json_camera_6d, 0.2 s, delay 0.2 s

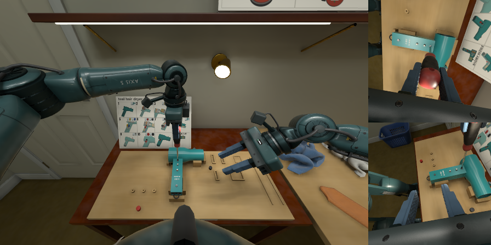R 120 116 357, -77 50 40, 1 -62 79, 42. L -28 35 454, 0 79 61, 4 -61 79, 31. Base. Head 0 38. Camera 1290, 0 -79 -61
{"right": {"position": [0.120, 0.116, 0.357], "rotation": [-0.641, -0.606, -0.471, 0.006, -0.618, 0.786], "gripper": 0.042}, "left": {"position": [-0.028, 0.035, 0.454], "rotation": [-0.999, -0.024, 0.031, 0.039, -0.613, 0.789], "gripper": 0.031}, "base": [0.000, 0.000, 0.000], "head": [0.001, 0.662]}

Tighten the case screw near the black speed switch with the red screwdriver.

{"right": {"position": [0.120, 0.116, 0.357], "rotation": [-0.641, -0.606, -0.471, 0.006, -0.618, 0.786], "gripper": 0.042}, "left": {"position": [-0.031, 0.037, 0.455], "rotation": [-0.557, -0.511, 0.655, 0.830, -0.340, 0.442], "gripper": 0.000}, "base": [0.000, 0.000, 0.000], "head": [0.002, 0.662]}
